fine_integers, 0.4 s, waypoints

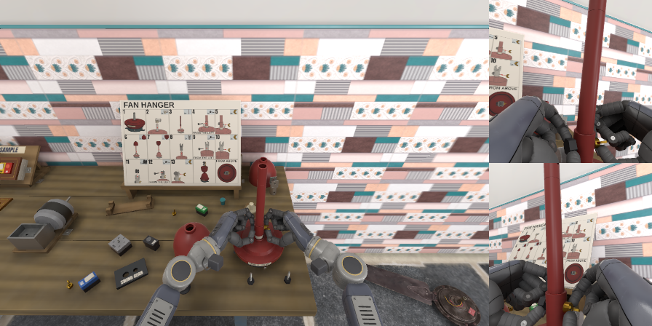R 532 -55 847, 29 83 -47, 79 8 61, 0, tips 18 36 105, 18 58 108, 7 44 65, -10 41 58, -21 41 53. L 531 -29 848, 31 -81 -49, -84 1 -54, 4, tips 19 -33 107, 18 -60 108, 6 -45 63, -10 -43 56, -22 -41 51. Base. Head 0 36. Camera 120 0 1378, 81 0 -59, 0 -100 0
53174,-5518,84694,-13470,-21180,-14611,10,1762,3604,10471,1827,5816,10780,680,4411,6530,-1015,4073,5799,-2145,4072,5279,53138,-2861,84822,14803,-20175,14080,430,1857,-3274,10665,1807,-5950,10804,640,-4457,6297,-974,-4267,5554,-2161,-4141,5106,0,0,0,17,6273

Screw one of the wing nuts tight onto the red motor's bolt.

53027,-5536,84579,-14454,-20011,-12980,0,1741,3799,10479,1926,5308,10488,681,4513,6238,-1006,4167,5638,-2167,4232,5112,53330,-2870,84802,13356,-21844,17140,0,2018,-5014,9804,2251,-4117,9621,642,-4459,6290,-985,-4286,5522,-2122,-4141,5110,4,2,1,20,6282
